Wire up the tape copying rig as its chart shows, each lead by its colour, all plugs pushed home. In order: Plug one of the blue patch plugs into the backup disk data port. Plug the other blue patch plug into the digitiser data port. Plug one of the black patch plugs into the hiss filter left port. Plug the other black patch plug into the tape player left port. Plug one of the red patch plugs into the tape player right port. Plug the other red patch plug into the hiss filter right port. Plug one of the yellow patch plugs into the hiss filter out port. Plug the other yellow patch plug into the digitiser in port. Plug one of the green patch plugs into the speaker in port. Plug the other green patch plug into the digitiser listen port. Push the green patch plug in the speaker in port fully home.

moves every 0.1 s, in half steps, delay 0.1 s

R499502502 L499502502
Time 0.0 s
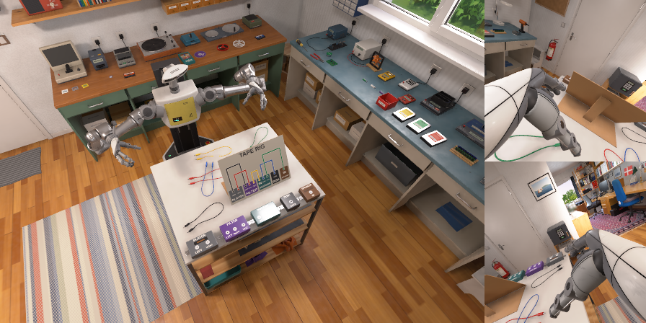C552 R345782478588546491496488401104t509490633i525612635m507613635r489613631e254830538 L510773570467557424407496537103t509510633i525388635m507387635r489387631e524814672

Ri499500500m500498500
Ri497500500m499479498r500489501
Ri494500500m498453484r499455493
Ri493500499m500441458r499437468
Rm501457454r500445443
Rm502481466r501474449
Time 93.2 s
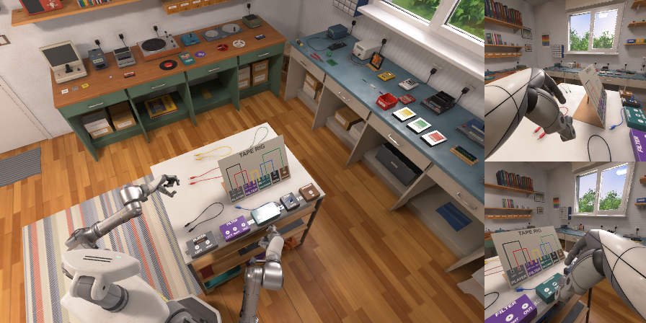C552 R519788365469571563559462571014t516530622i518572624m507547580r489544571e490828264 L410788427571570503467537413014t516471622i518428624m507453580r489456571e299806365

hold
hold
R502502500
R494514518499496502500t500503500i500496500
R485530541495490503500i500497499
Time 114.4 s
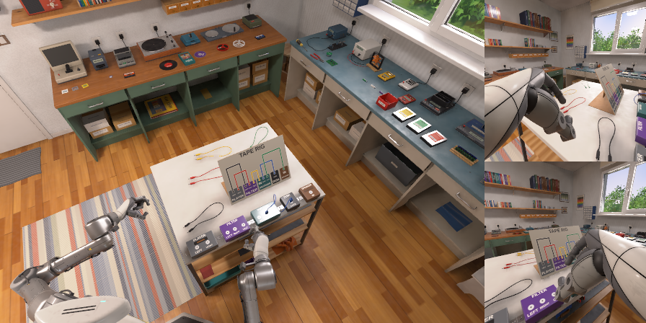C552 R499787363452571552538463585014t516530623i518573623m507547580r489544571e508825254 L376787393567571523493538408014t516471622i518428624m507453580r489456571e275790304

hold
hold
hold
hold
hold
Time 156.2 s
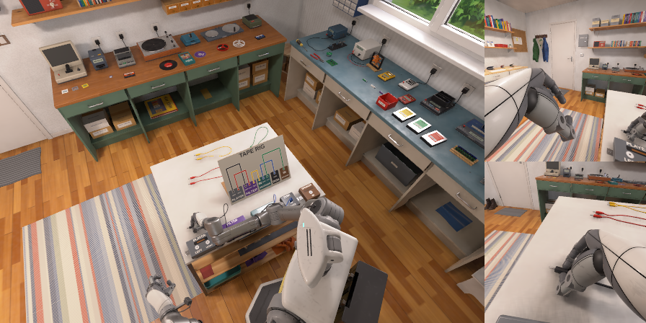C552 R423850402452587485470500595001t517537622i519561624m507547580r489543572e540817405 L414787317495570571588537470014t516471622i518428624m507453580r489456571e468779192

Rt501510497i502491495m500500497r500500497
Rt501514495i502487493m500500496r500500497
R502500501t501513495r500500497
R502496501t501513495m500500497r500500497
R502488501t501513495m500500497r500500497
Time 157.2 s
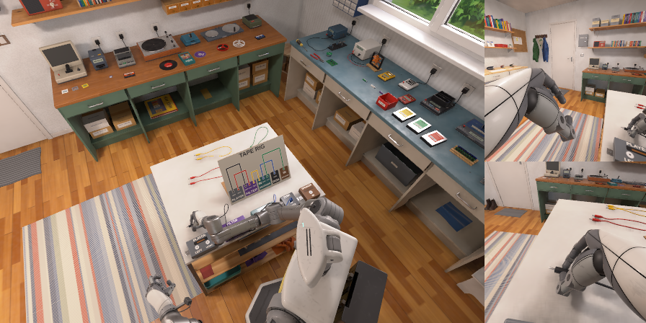C552 R423844402453587485470500595000t518538622i519561623m507547572r489545563e539816406 L414787317495570571588537470014t516471622i518428624m507453580r489456571e468779192

R502478501
R502490501m500501498r500501499
R502496501
hold
hold
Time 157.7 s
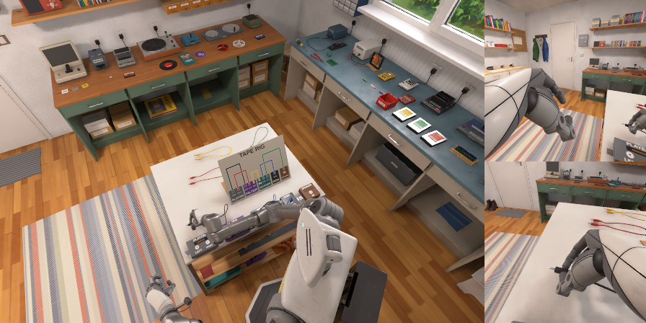C552 R423840402453587485470500595000t518538622i519561623m507548568r489546561e538815408 L414787317495570571588537470014t516471622i518428624m507453580r489456571e468779192

hold
R505478495506492499500
R505454488513482495500
R507428480523470492500
R510416475528464489500t501507498m500501499r500501499e476460543
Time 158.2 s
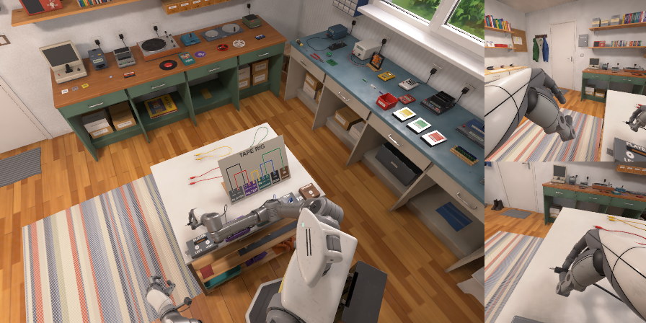C552 R423832399457589488459493591000t518538622i519561623m507548568r489546561e537812411 L414787317495570571588537470014t516471622i518428624m507453580r489456571e468779192

R509416471532460488500t501507498e472452546
R508426473532460490500t501508498i501493497e474452544 L502498500
R508440475532460490500t501510497i502491496e477454539 L504502493496502507500
R510450475534462489500t501511496i502490495e478456536 L507506486491502515500
R510462475536462489500t501512495i502489494 L509508477489504523500
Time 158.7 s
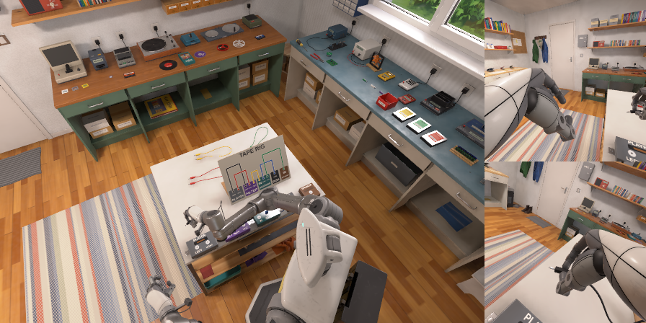C552 R425816394467594501432476569000t518539622i520561623m507549567r489547560e532803420 L414788316493572569586540468014t516471622i518428624m507453580r489456571e469779192

R508470475536462489500t501513495i502487493 L509514471486504528500
R508474475537462491500t501513495 L510516467484504533500
R509478477537464493500t501512496i502489495 L510518467482504533500
R511484477537464493500t501508498i501493497 L510518467482504533500
R511488477537464493500t500506498i500495498e485458524 L510518467481502532500
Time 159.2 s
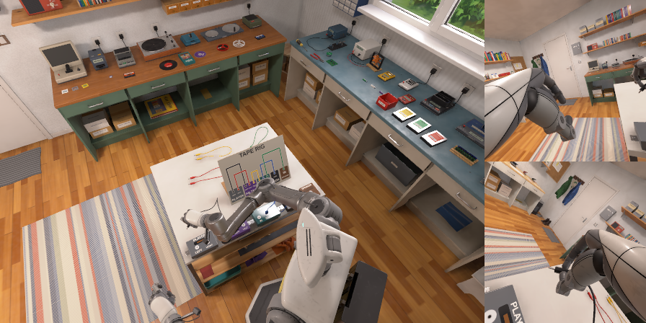C552 R427809388471593524412464532000t518539622i520560623m507549567r489547560e527793427 L415792308475576560572556459014t516471622i518428624m507453580r489456571e477780187

R511492477537466493500i501494497 L513516468481502532500
R509494479539466492500t501507497i501494497 L511516468481502532500
R511498479540468494500t501506498 L511518468481502532500
R511500479540468496500t501507498 L510518467479502532500
R511502479540468496500t501506498 L510520467479500530500
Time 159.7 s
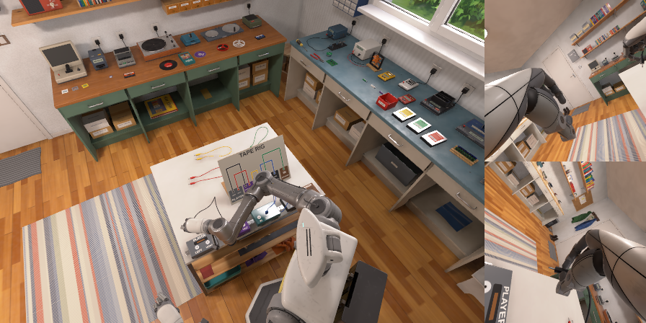C552 R429808383465582546407465491000t518539622i519561624m507549567r489547560e524784432 L416797298454575547554566447014t516471622i518428624m507453580r489456571e488783182

R511502477542468496500e484466508 L511520468479500530500
R513502476543470498500e481466505 L509518469479500530500
R513504476543472498500 L509518469479498530500
R515506476543472498500 L509520469479498530500
R514510474543472499500 L511520468478498528500e545518499
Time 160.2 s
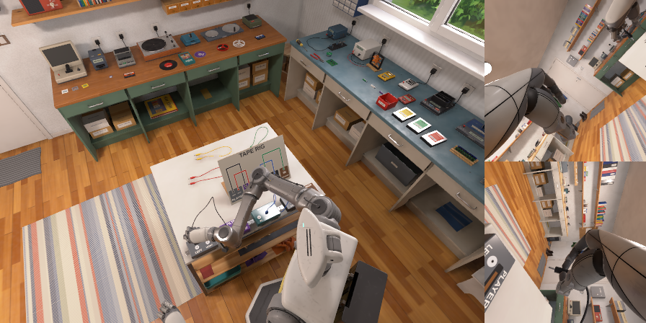C552 R431808377452561563413479455000t518539622i519561624m507549567r489547560e520776433 L417802289434568532536566434014t516471622i518428624m507453580r489456571e500788181

R515526469537478501500 L508514475481498523500e535512500
R516546467529484501500 L506510482485498516500
R513568476514490499500e496530476 L504506491
R507582488504496499500e505538480
R503574497t501507497e508536484
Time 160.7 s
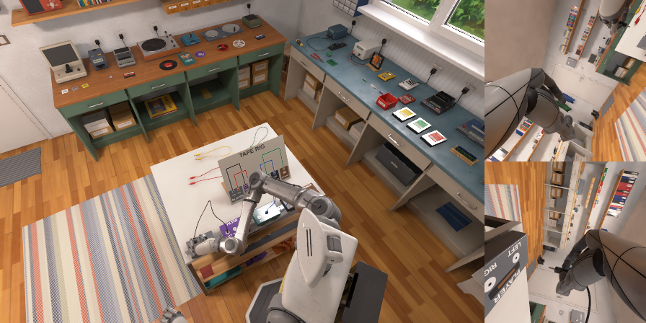C552 R433819370442544569422492439000t518539622i519561624m507549567r489547560e517778430 L418805284424560523527562427014t516471622i518428624m507453580r489456571e509791181

R504554499t501508497i501492496e507526488
R504532501t501510496i501491495
R502518501t501506498i501495497
R502508501i501495498
R502502501
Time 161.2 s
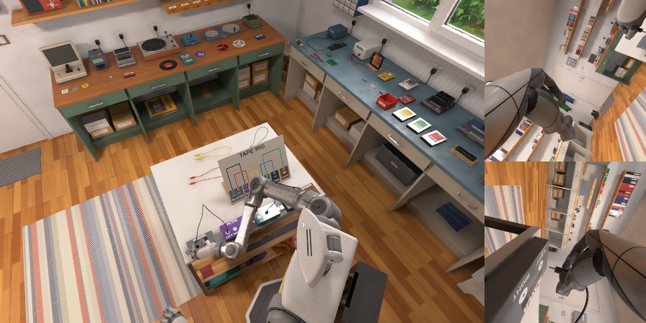C552 R434830370442544568422492438000t518539622i519561623m507549567r489547560e519784427 L418805284424561523527562427014t516471622i518428624m507453580r489456571e510791181

hold
hold
hold
hold
hold
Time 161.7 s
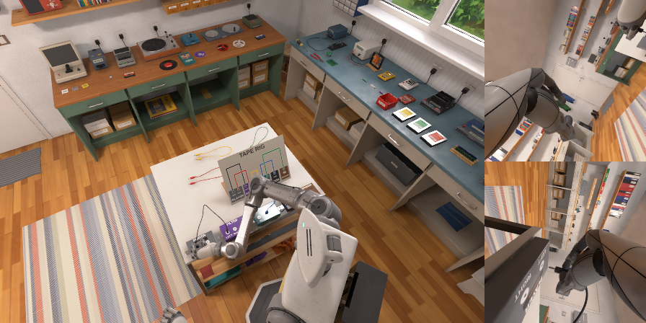C552 R434830370442544568422492438000t518539622i519561624m507549567r489547560e519784427 L418805284424561523527562427014t516471622i518428624m507453580r489456571e510791181

hold
hold
R502498501
hold
hold
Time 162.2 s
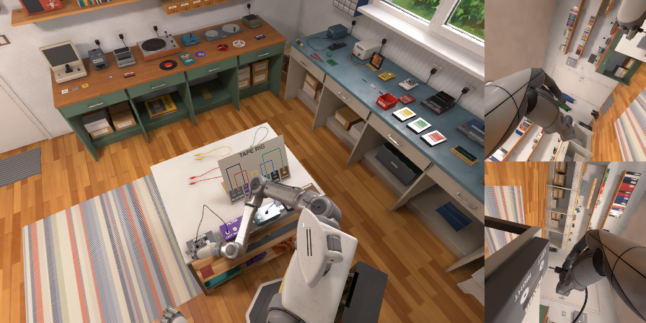C552 R433830370442544568422492438000t518539622i519561624m507549567r489547560e519784427 L418805284424561523527562427014t516471622i518428624m507453580r489456571e509791181

R502504500503500497500
R502514500509500494500
R501516498507500494500
R501510498
R502504500
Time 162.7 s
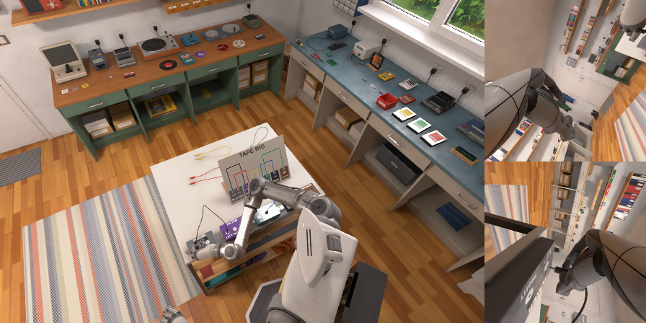C552 R433833370443543570421497438000t518539622i519561624m507549567r489547560e518785425 L418805284424561523527562427014t516471622i518428624m507453580r489456571e509791181

R502504501
R502504501
R502506501
R502504501
R504504501
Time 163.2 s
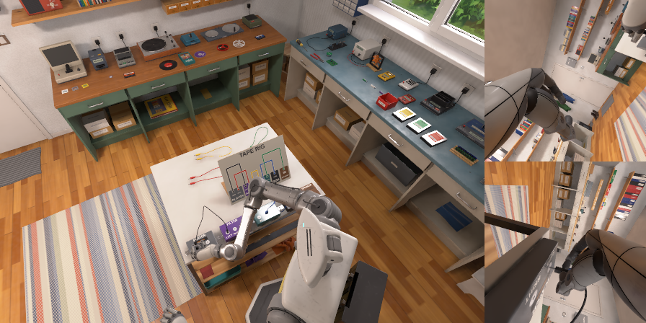C552 R433834370443543570421497438000t518539622i519561624m507549567r489547560e518786425 L418805284424561523527562427014t516471622i518428624m507453580r489456571e509791181

Ri501493497
Rt501508498i501492496
Rt501509497i502490495
Rt501511496i502489494
Rt502513495i503487493
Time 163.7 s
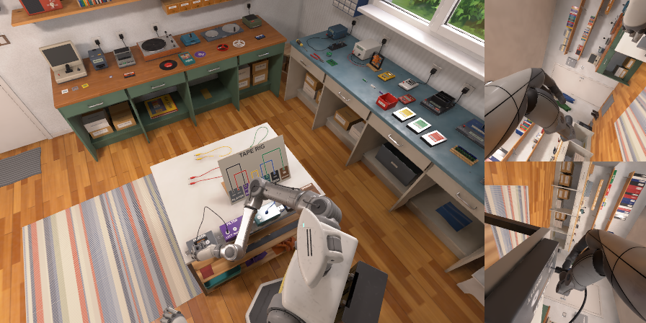C552 R433835370443543570421497438000t518539622i519560623m507549567r489547560e518786425 L418805284424561523527562427014t516471622i518428624m507453580r489456571e509791181

Rt502520492i504481489m500500501r500500501
Rt503523489i505478486
Rt503523489
Rt503524488
R502502500t503524488
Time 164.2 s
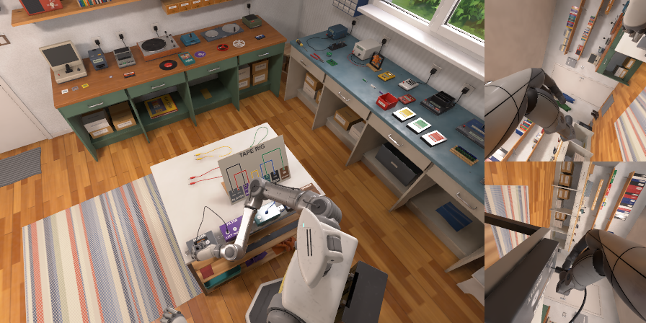C552 R433835370443543570421497438000t518540622i519560623m507549568r489547561e518786425 L418805284424561523527562427014t516471622i518428624m507453580r489456571e509791181

R502506500t503524488m500500499
R502508501t503524489
R502510501t503524489
R502508501t503524489
R502508500t503524488
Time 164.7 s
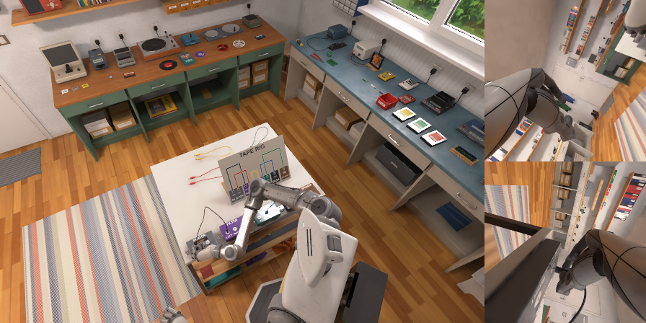C552 R433836370443543570421497438000t518540622i519560623m507549567r489547561e519787425 L418805284424561523527562427014t516471622i518428624m507453580r489456571e509791181

R502510500t503524488
R502514501t503524488r500500499
R502514501500500498500t503524488
R502516501t503524488
R502512501t503524489
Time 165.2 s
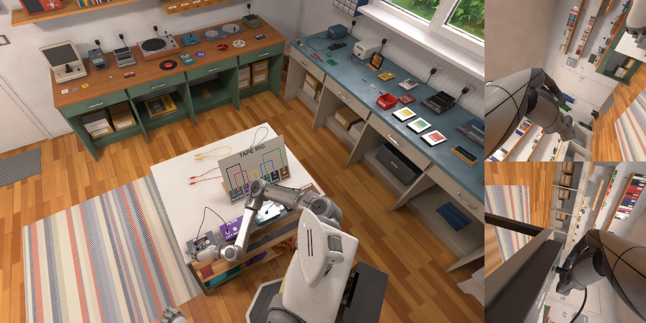C552 R433837370444543570421498438000t518540622i519560623m507549567r489547560e519787424 L418805284424560523527562427014t516471622i518428624m507453580r489456571e509791181

Rt503524488i505479487
Rt503524488
Rt503524488
Rt503524488
R502506501t503524488
R502504501t503524488
R502500501t503524488e496494499
R502498501t503524488
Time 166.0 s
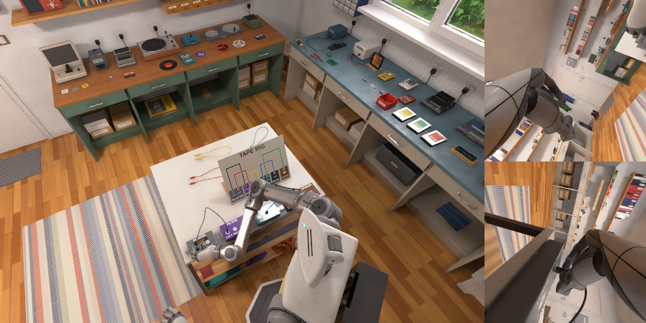C552 R433837370444544570421498438000t518540622i519560623m507549567r489547560e518787424 L418805284424561523527562427014t516471622i518428624m507453580r489456571e509791181

R502496501t503524488
Rt503524488
Rt503521490i504481489
Rt502516493i503486493m500500499
Rt502511496i502490496
Rt501505498i500495498
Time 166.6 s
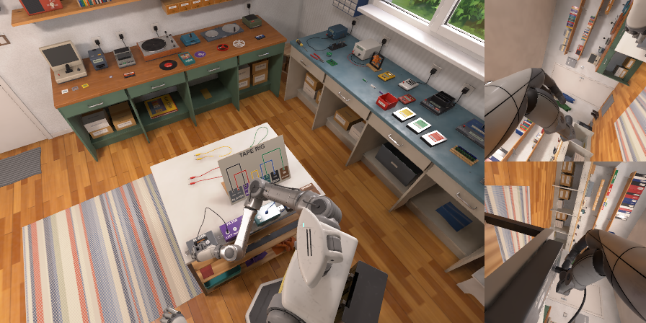C552 R433837370444544570421498438000t518540622i522560624m507549567r489547560e518786424 L418805284424561523527562427014t516471622i518428624m507453580r489456571e510791181

Rt500499500i497499499m500500501 L502496501
Ri499500500m500500501 L502496501500500502500
R502498501t500499500i500500499
Ri500501500
Rt500498499i500502499
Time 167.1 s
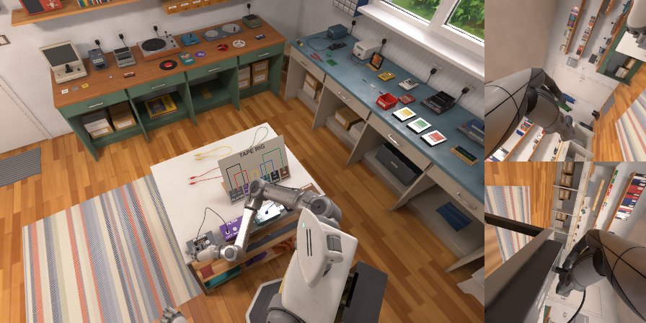C552 R433837370444544570421498438002t518538622i519562623m507549567r489547560e518786424 L418805284423560524527563427014t516471622i518428624m507453580r489456571e510792181

Rt499494500i499507500m500499502r500499502
Rt498490500i498512500m500499506r500498505
Rt499493500i498509500m500499506r500499507
Rm500500507r500499506
Rm499500506r500499506
R504498499m499500506
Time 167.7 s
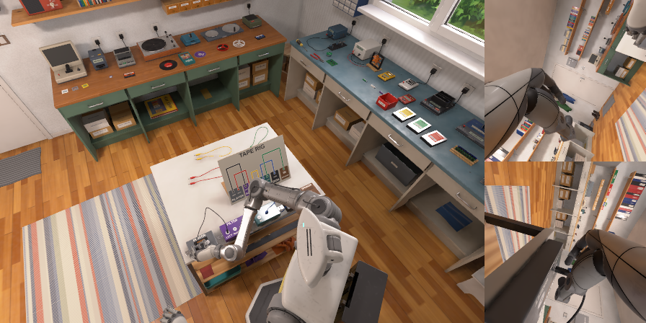C552 R433837370444544570421498438015t516529622i518573623m507547574r489545566e518786424 L418805284423560524527563427014t516471622i518428624m507453580r489456571e510792181

R513492486i500499501r500499503 L498486509505500495500
R529482468t500500501m500500502 L493466520513500484500
R540450461488504503500i500499500e499506496 L486442534520502472500
R545414466473510507500e506500507 L481422546528502464500
R538392488459514508500e516494523 L476410553533498459500
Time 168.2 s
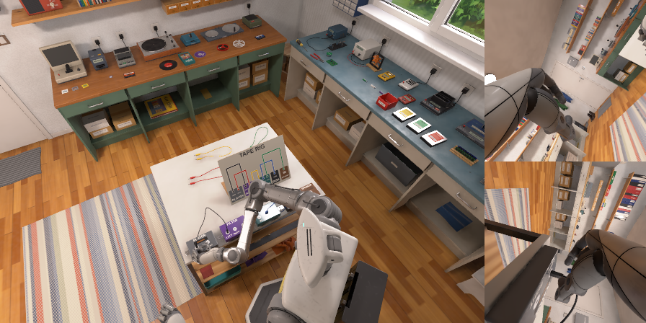C552 R439830364444547568420493440015t516529622i518572624m507547580r489544571e519787424 L415797289433567531535566433014t516471622i518428624m507453580r489456571e494782179

R528386512451516510500e527490532 L475406558534498454500
R519388534449514511500e539482548 L475406558532496455500
R519394551447510509500e552472561 L475404558530496455500
R523400566446506507500e573464577 L477406555530494455500
R525404576446502507500e593456584 L477406555530494455500
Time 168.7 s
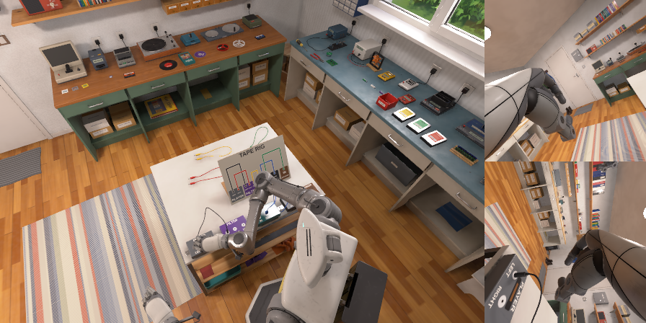C552 R445806367447568551416467456015t516529623i518572623m507547580r489544571e527784434 L410777303459577549561563452014t516471622i518428624m507453580r489456571e473766183

R528410586446496507500e614444585 L475406556530492455500
R530416594445492503500e635432586 L475408558530490455500
R534420601447496501500e640422574 L480420550525490461500
R534422605446502499500e638418558 L485438539519492468500
R534426603446508499500 L493462520510496483500
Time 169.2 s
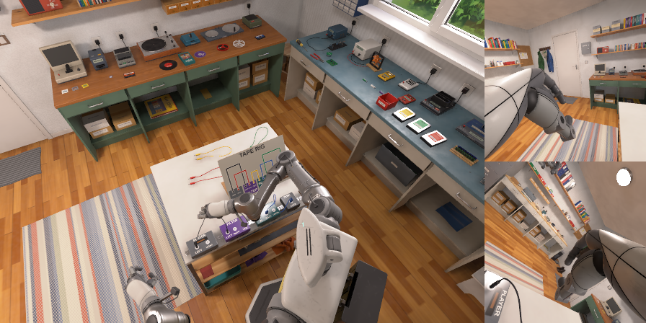C552 R452782391444583509418447479015t516529623i518572623m507547580r489544571e564763458 L403753319487572568587541473014t516471622i518428624m507453580r489456571e453752195

R533428599448514497500 L500482506505498495500
R532432595450522496500
R529436590452528498500
R527442584456532499500
R526444580459536500500e557458498
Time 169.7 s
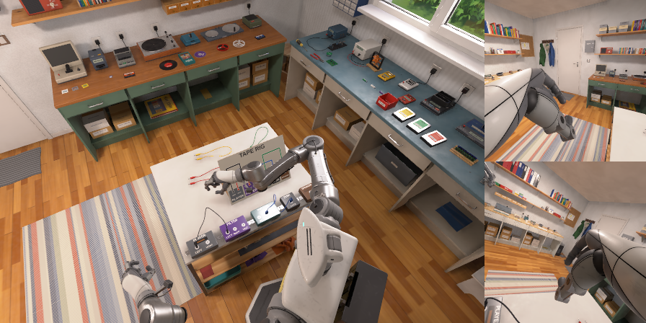C552 R459766412446582481416447513015t516529623i518572623m507547580r489544571e585750461 L403749321490571570589538475014t516471622i518428624m507453580r489456571e451751196

R527446576459538502500e552466495 L502500500
R528448571461538501500
R525456560468532502500
R518468547476526504500
R511480528486516503500
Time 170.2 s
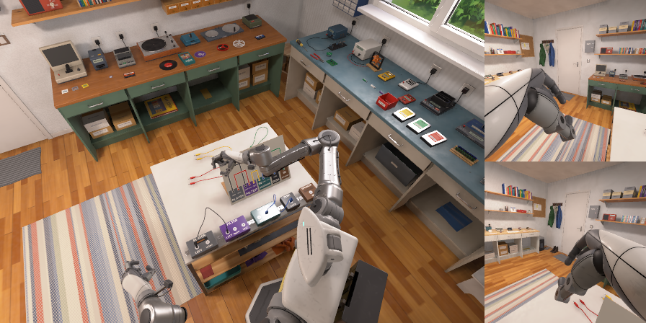C552 R466751432437572471429461558015t516529623i518572623m507547580r489544571e600739460 L403750321490571570589538475014t516471622i518428624m507453580r489456571e452752196

hold
R502498500500502500500
hold
R502498500
hold
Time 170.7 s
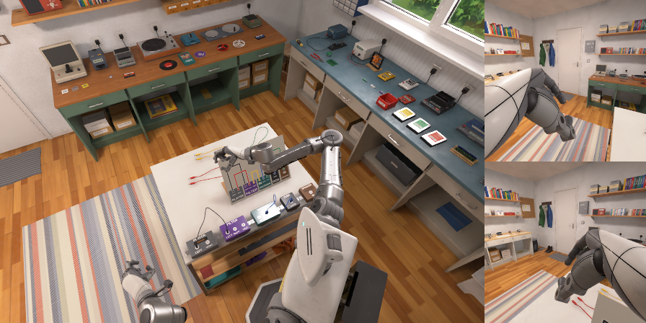C552 R466750435435570472432462563015t516529623i518572623m507547580r489544571e601739459 L403750321490571570589538475014t516471622i518428624m507453580r489456571e451752196

hold
L501498496
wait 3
R501498498
Re488540501
Re484570500
